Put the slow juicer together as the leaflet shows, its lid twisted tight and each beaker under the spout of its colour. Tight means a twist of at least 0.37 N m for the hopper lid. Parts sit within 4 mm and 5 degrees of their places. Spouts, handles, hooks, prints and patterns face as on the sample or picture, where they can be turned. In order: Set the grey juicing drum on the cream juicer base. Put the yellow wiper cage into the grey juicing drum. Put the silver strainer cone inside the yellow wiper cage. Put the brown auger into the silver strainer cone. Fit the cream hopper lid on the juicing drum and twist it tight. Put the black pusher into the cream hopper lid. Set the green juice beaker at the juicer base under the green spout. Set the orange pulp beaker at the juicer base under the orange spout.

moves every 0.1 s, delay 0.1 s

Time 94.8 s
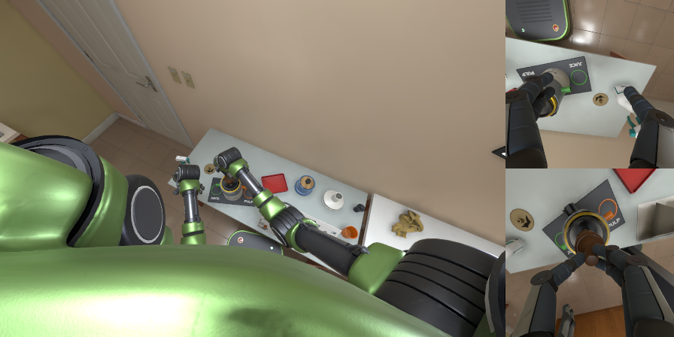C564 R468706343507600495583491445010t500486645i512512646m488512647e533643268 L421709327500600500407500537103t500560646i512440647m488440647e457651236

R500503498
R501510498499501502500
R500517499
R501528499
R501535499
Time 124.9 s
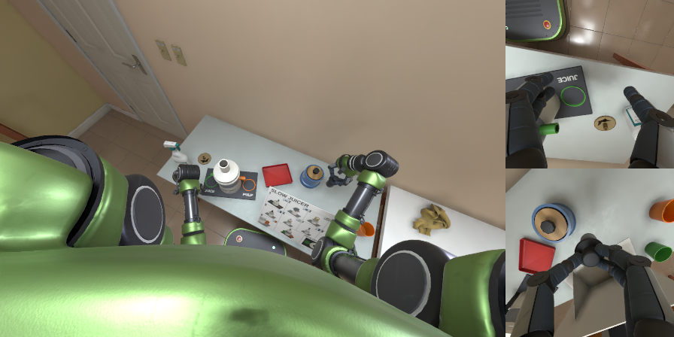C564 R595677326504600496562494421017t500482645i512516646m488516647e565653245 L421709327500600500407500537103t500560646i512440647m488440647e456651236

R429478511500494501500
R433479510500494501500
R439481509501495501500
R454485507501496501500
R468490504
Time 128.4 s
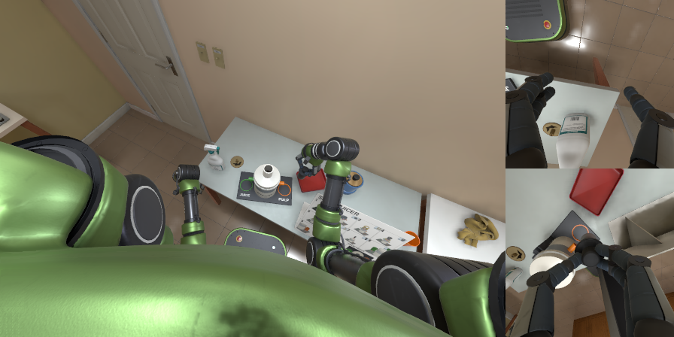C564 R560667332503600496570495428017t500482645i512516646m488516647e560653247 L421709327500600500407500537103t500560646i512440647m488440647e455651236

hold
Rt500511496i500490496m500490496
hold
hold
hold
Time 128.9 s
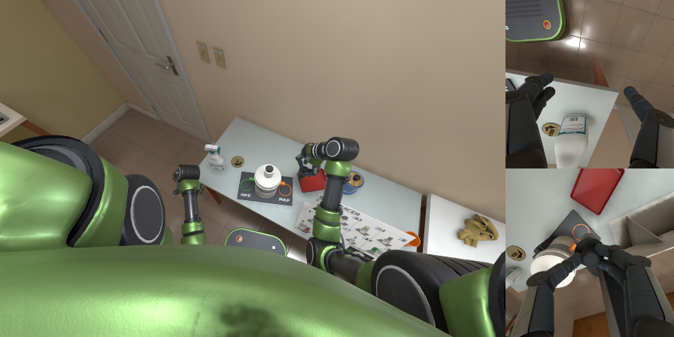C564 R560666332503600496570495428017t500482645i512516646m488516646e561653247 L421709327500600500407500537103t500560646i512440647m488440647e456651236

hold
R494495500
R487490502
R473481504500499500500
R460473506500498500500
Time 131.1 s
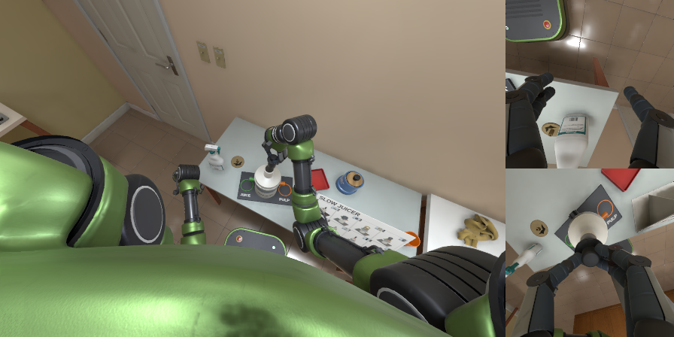C564 R523650338503600497572496431017t500482645i512516646m488516646e551649263 L421709327500600500407500537103t500560646i512440647m488440647e456651236

R498500496
R496501494499500500500
R494502493
R494502493
R496506494
R498509496
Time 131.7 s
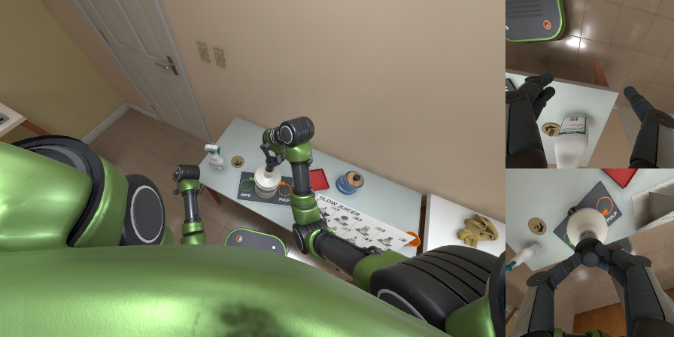C564 R521651336503600496572495431017t500482645i512516646m488516646e551649262 L421709327500600500407500537103t500560646i512440647m488440647e456651236

R500512498
R501513499
R501509499
hold
R500500499
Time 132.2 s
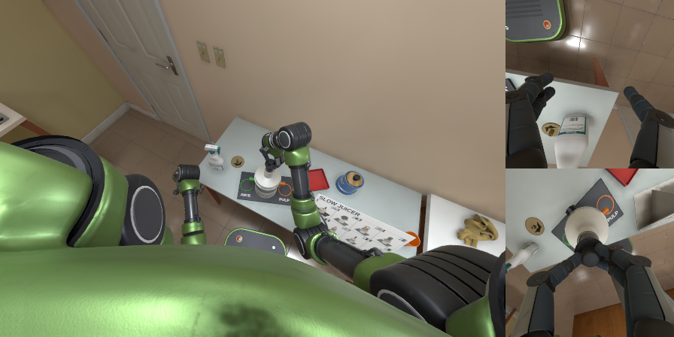C564 R521656335503600496572495431017t500482645i512516646m488516646e552650259 L421709327500600500407500537103t500560646i512440647m488440647e456651236

hold
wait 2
R500504499
R500511499
R500519499
R501524499
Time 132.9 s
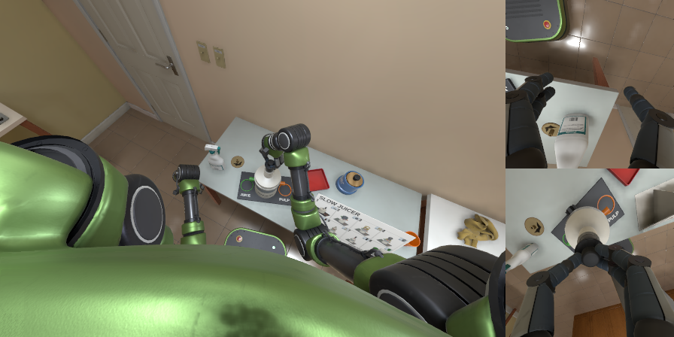C564 R521659336503600496572495431017t500482645i512516646m488516646e552651257 L421709327500600500407500537103t500560646i512440647m488440647e456651236

R501523499
R501518499
R500513499
R500510498
hold
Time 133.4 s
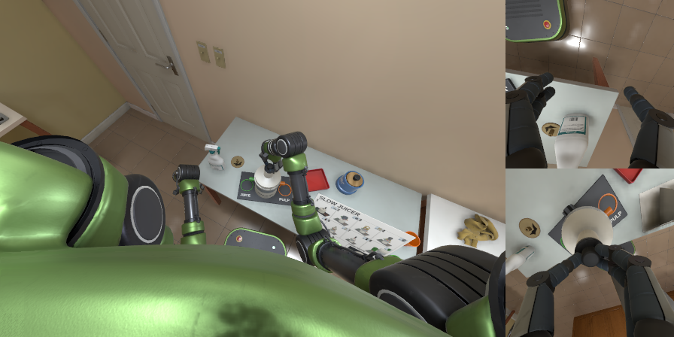C564 R521667336503600496572495431017t500482645i512516646m488516646e553652253 L421709327500600500407500537103t500560646i512440647m488440647e456651236

R500502499
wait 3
Rt500505498i500495498m500495498
Rt500499500i500499500m500499500
Rt500499500i500501500m500501500
Rt500498500i500503500m500503500
Rt500497500i500504500m500504500
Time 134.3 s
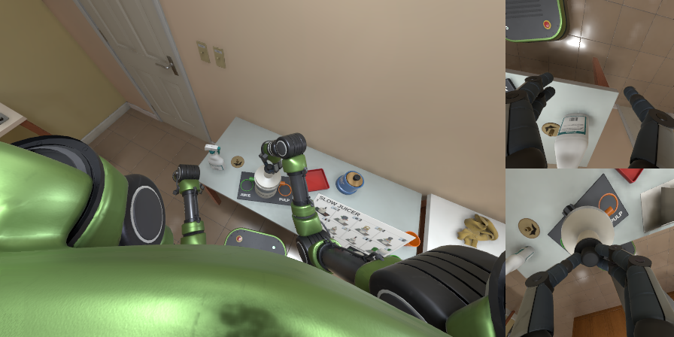C564 R521668336503600496572495431020t500480645i512517646m488517647e554652252 L421709327500600500407500537103t500560646i512440647m488440647e456651236

Rt500493500i500508500m500509500
hold
Rt500496500
hold
hold
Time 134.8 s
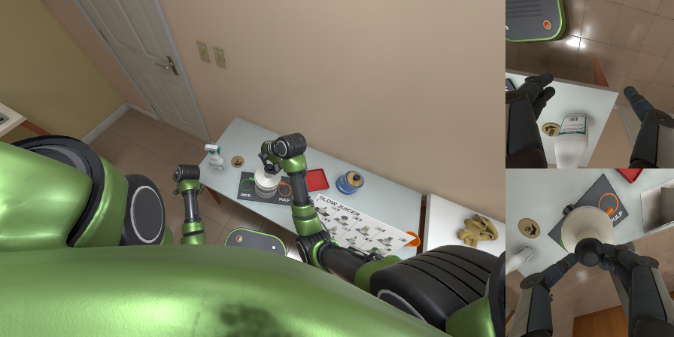C564 R521668336503600496572495431034t500473645i512525647m488525647e554652252 L421709327500600500407500537103t500560646i512440647m488440647e456651236

R501496499
R501489499
R502476498
R503461498
R514455495501501500500t500491501i500509500m500509500
R530457491501502500500t500483501i500518500m500517500
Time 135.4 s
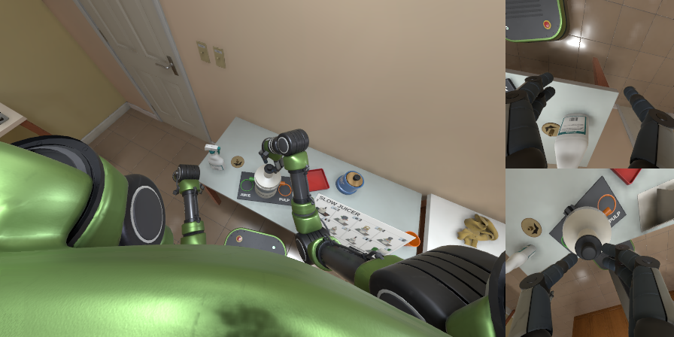C564 R522661335503600496572495431035t500473645i512525647m488526647e553651256 L421709327500600500407500537103t500560646i512440647m488440647e456651236

R548469486501503499500t500476500i500525500m500524500
R563483482500504499500t500479500i500522500m500521500
R571495480500504498500
R574504478500505498500
R574509478500505497500
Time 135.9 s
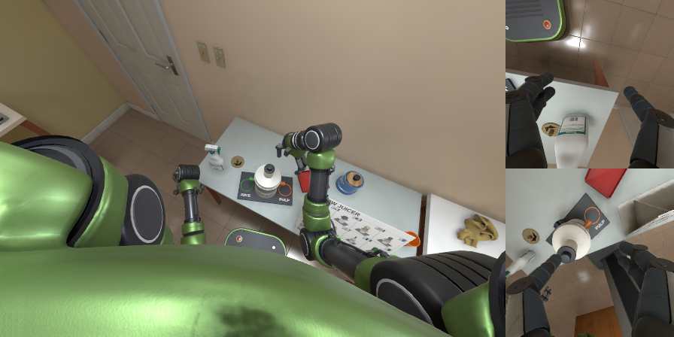C564 R545649329504600498569496428089t500446646i512553647m488552647e559652254 L421709327500600500407500537103t500560646i512440647m488440647e456651236

R573512478499506497500
R573514478499506497500
R573515478499506497500
R573517478500505497500
R572518478500505497500
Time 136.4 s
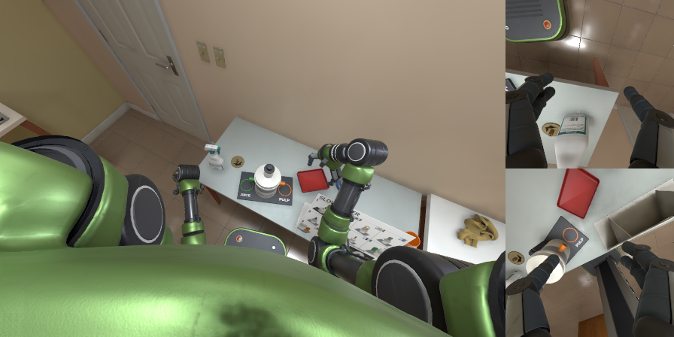C564 R574654321506600497563494422091t500445646i512554647m488553647e562653246 L421709327500600500407500537103t500560646i512440647m488440647e456651236

R572518477500505497500
R572518476500506497500
R572518476500506497500
R572519475501505497500
R572519474501505497500
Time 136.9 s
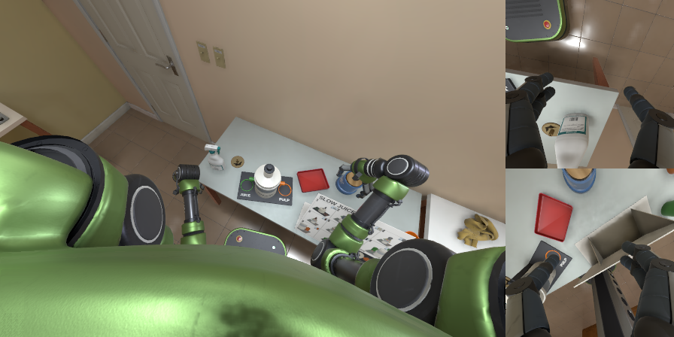C564 R605662312509600496556492418091t500445646i512554647m488553647e566653243 L421709327500600500407500537103t500560646i512440647m488440647e456651236

R571519473501505497500
R570519472500505498500
R569519470500504499500
R568520467500504500500
R566521464499505501500
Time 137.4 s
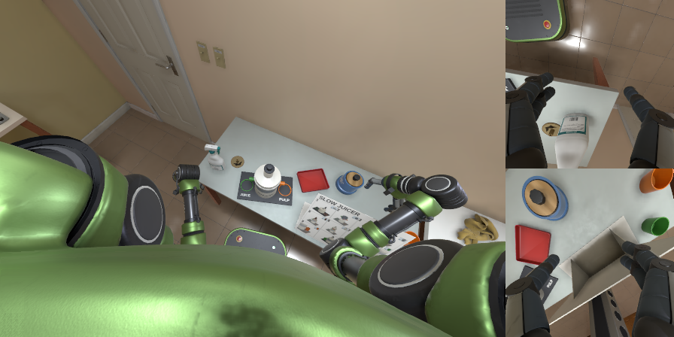C564 R636670300510599497550492414091t500445646i512554647m488553647e574652245 L421709327500600500407500537103t500560646i512440647m488440647e456651236

R563522459499506502500
R559523454500507503500
R551524447501510503500
R541525441501513504500
R531528436501515504500
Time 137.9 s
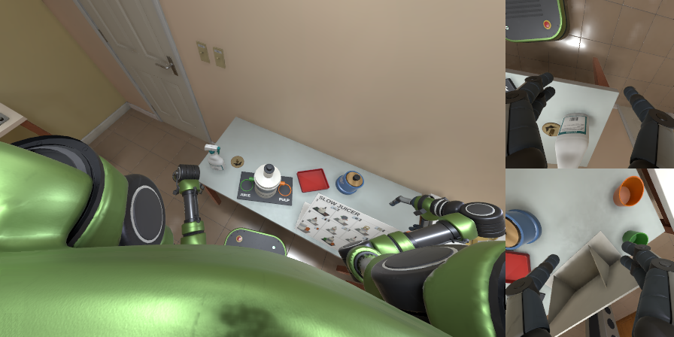C564 R662680282506600496542494409091t500445646i512554647m488553647e588649243 L421709327500600500407500537103t500560646i512440647m488440647e456651236

R522529432502517504500
R512532431502517503500
R504535431502516502500
R496539437502513500500
R490542447501508499500
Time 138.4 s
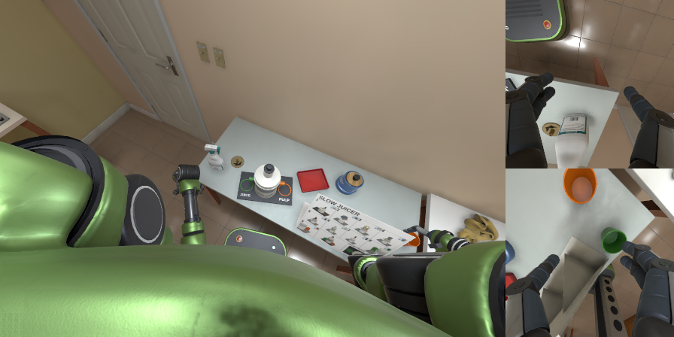C564 R672695251498600499517500401091t500445646i512554647m488553647e589649233 L421709327500600500407500537103t500560646i512440647m488440647e456651236

R488539461500504498500
R489532477
R494520489499501499500
R497510496
hold
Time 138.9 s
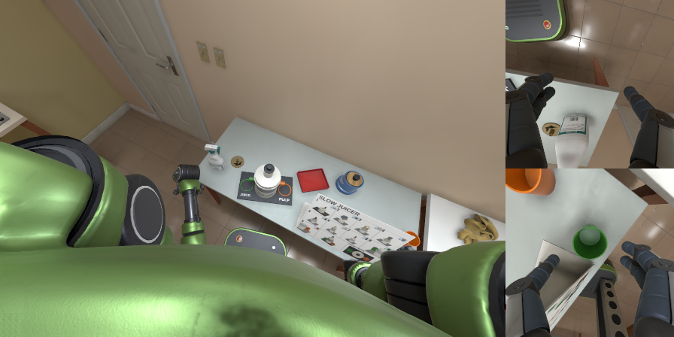C564 R668709238500600500511500401091t500445646i512554647m488553647e585650231 L421709327500600500407500537103t500560646i512440647m488440647e456651237

hold
hold
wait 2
R498499500
R498499501
hold
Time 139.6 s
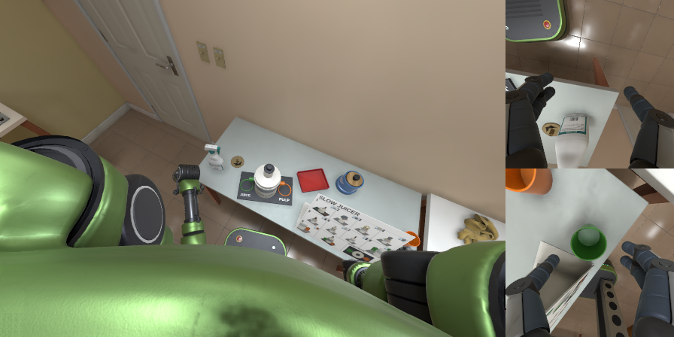C564 R668710238500600500511500401091t500445646i512554647m488553647e584650231 L421709327500600500407500537103t500560646i512440647m488440647e456651236

hold
hold
R499504499t500503500i500496500m500497500
R499510500t500504500m500496500
R500518500i500495500
R500523500t500504500i500496500m500496500
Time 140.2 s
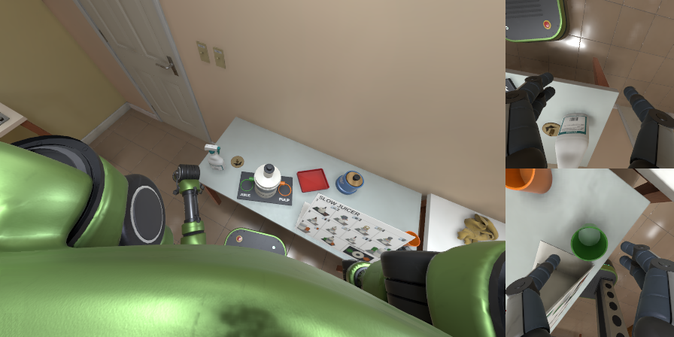C564 R668711238500600500511500401087t500447646i512551647m488552647e584650231 L421709327500600500407500537103t500560646i512440647m488440647e456651236

R500525500i500498500m500498500
R499524500i500498500m500498500
R499520500t500503500i500497500m500497500
R499516499t500499500i500499500m500500499
R499510499t500504500i500497500m500497500
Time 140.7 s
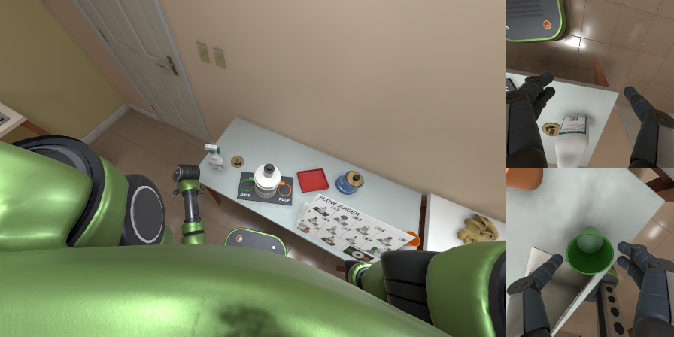C564 R668722238500600500511500401079t500452646i512547647m488547647e586650231 L421709327500600500407500537103t500560646i512440647m488440647e456651236

Rt500499500i500501500m500501500
hold
Rt500503500i500496500m500496500
Rt500511500i500488500m500488500
hold
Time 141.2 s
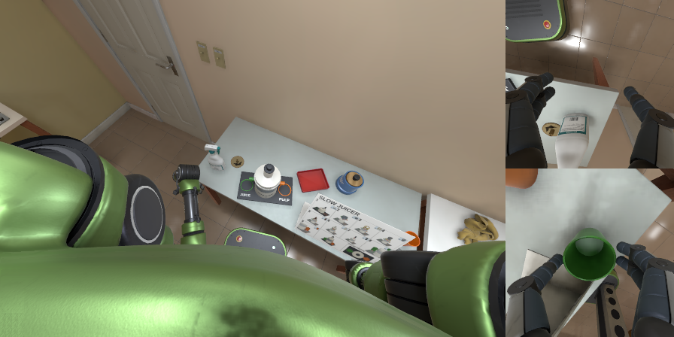C564 R668724238500600500511500401071t500455646i512543647m488543647e586650231 L421709327500600500407500537103t500560646i512440647m488440647e456651236

Rt500511500i500488500m500488500
Rt500501500i500499500m500499500
Rt500506499i500497500m500497500
Rt500511498i500494499m500494499
Ri500493499m500493499
Rt500512498i500490498m500490498
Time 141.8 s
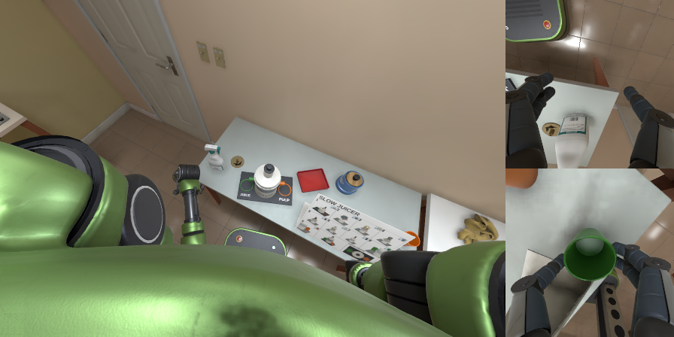C564 R668724238500600500511500401063t500460646i512539647m488540647e586650231 L421709327500600500407500537103t500560646i512440647m488440647e456651236

hold
hold
R500491500m500490499
R500481500
R502464504501499500500
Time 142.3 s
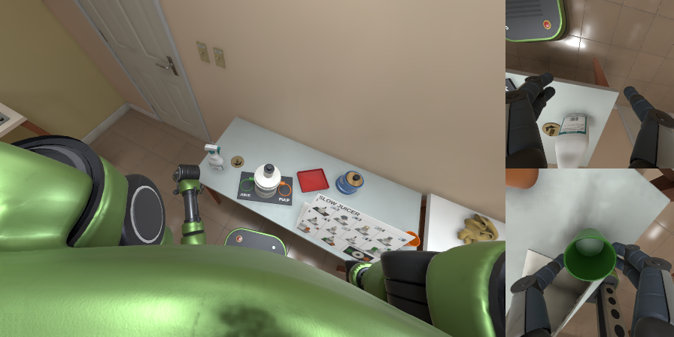C564 R668723238500600500511500401062t500460645i512539646m488539646e586650231 L421709327500600500407500537103t500560646i512440647m488440647e456651236

R504451509501497499500
R510443523502494498500
R515443538502491497500
R516449554502488496500
R513456563501486495500
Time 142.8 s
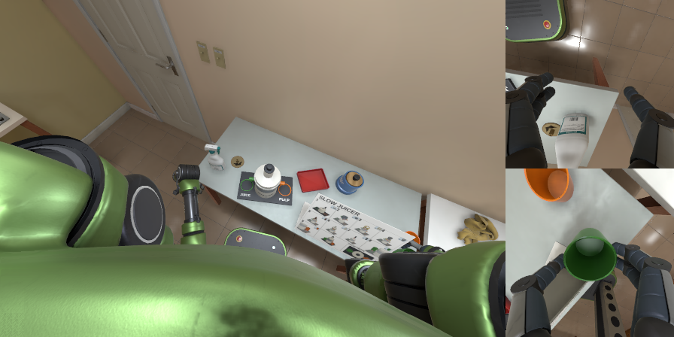C564 R672702247503600502519501402062t500460645i512539646m488539646e587649233 L421709327500600500407500537103t500560646i512440647m488440647e456651237

R502465570501484495500
R490472572501482496500
R475479570501481498500
R463484567500481500500
R453488562499481501500
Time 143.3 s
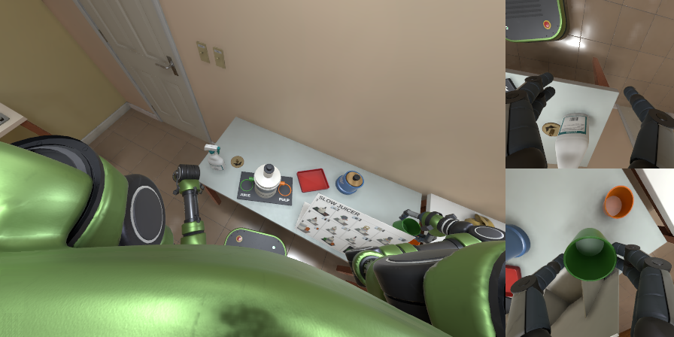C564 R670689277508600504543500410062t500460645i512539646m488539646e590648240 L421709327500600500407500537103t500560646i512440647m488440647e456651236

R446491559499481502500
R443494555499482502500
R440496552499482502500
R438498550499482502500
R437499549499481502500
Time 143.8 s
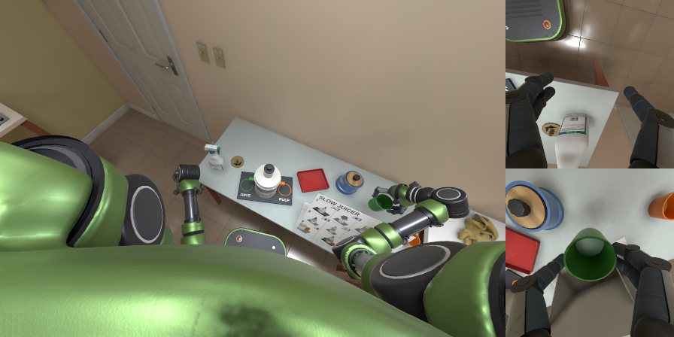C564 R646686302505600503566499425062t500460645i512539646m488539646e583650247 L421709327500600500407500537103t500560646i512440647m488440647e456651236

R436500548499480502500
R436501547499480502500
R435503547500480502500
R435504546500479502500
R434506546500479502500
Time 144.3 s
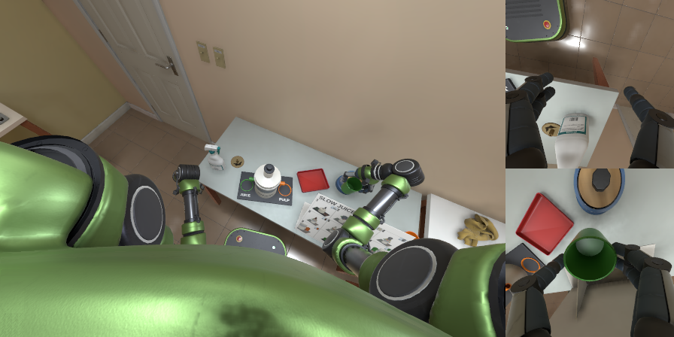C564 R619687324502600502585499448062t500460645i512539646m488539646e576651251 L421709327500600500407500537103t500560646i512440647m488440647e456651236

R434506545500478501500
R434507545500478501500
R434508544500478501500
R434508544501478501500
R433509543502477501500
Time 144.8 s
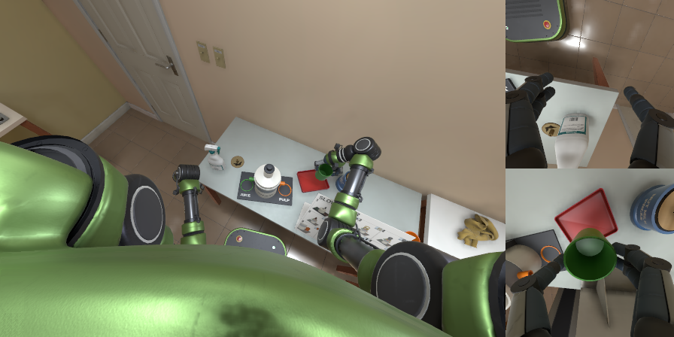C564 R590690343500600501598500479062t500460645i512539646m488539646e572649260 L421709327500600500407500537103t500560646i512440647m488440647e456651236

R432509542502477500500
R431510540502477500500
R431510538503477500500
R430510536503476500500
R429511532504475500500
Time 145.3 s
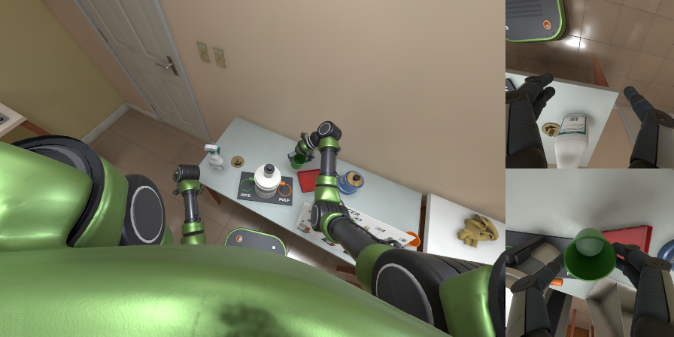C564 R557696363500600504599499517062t500460645i512539646m488539646e564643278 L421709327500600500407500537103t500560646i512440647m488440647e456651236

R427511528504474500500
R425513521505472499500
R424513514505471499500
R424515502503469499500
R425516491502467499500
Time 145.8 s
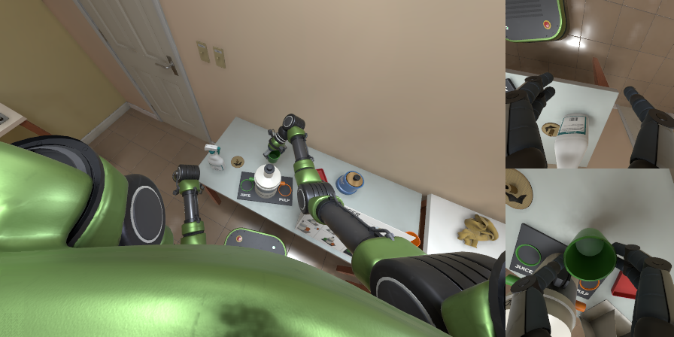C564 R528701372499600509585496552062t500460645i512539646m488539646e554636289 L421709327500600500407500537103t500560646i512440647m488440647e456651235

R428518477500465499500
R432519466499464499500
R438520456498464499500
R444520449497464498500
R452520446496465498500
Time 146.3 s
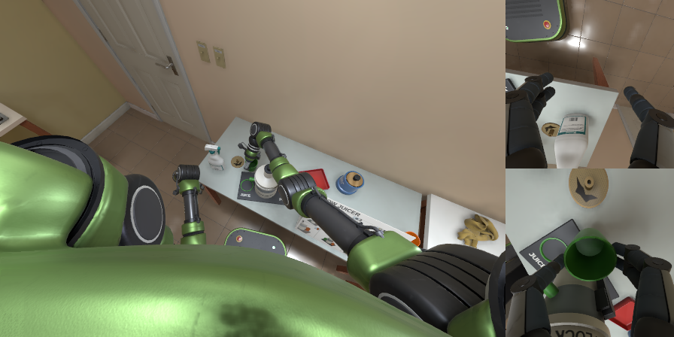C564 R496711357497600506542495591062t500460645i512539646m488539646e535629293 L421709327500600500407500537103t500560646i512440647m488440647e457651235

R461518447495467497500
R473514457496474497500
R484509469497482498500
R493504482498491499500
hold
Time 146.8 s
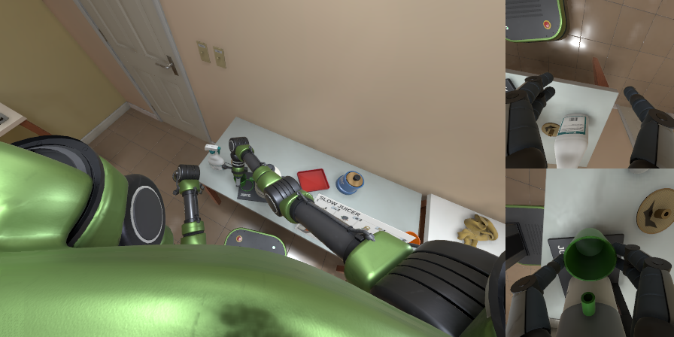C564 R484717341500600501507499600062t500460645i512539646m488539646e527629289 L421709327500600500407500537103t500560646i512440647m488440647e457651236

hold
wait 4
R501499499
R502500499
hold
hold
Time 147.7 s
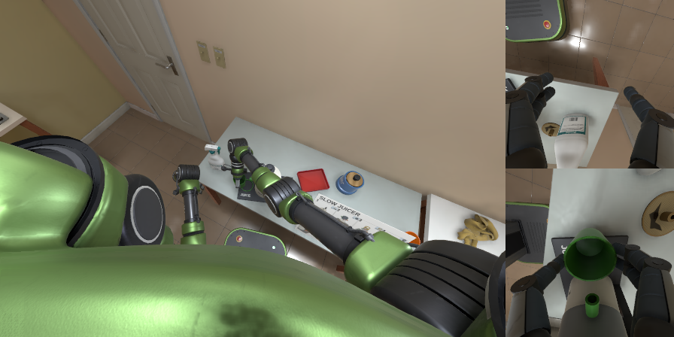C564 R484717340500600500507500600062t500460645i512539646m488539646e526629289 L421709327500600500407500537103t500560646i512440647m488440647e457651236

hold
R506500497
R513501496
R521503495501499500500
R525504495
R521506495
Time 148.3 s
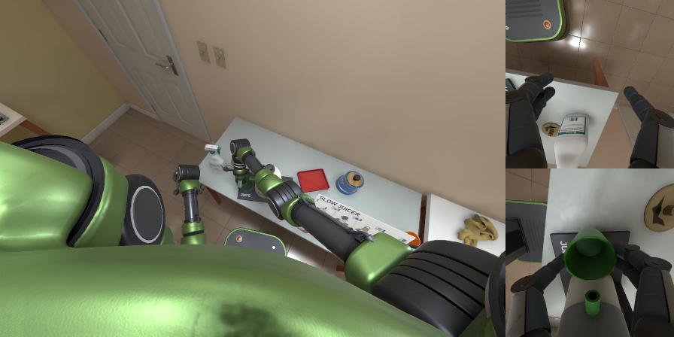C564 R488718339500600500506500600062t500460645i512539646m488539646e529632286 L421709327500600500407500537103t500560646i512440647m488440647e457651236

R515508497
R508510498
R504509498500500499500
R501506499
hold
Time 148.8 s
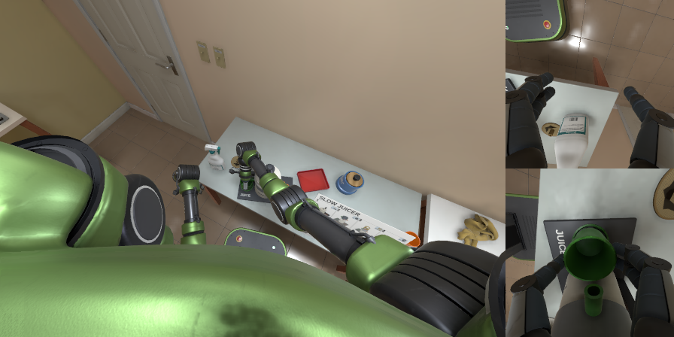C564 R494722338501600501506499600062t500460645i512539646m488539646e532634285 L421709327500600500407500537103t500560646i512440647m488440647e457651236

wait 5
R500500499
hold
hold
hold
Rt500506500i500495500m500495500
Rt500499500i500499500m500499500
Rt500498500i500502500m500501500
Rt500497500i500503500m500503500
Rt500497500i500504500m500504500
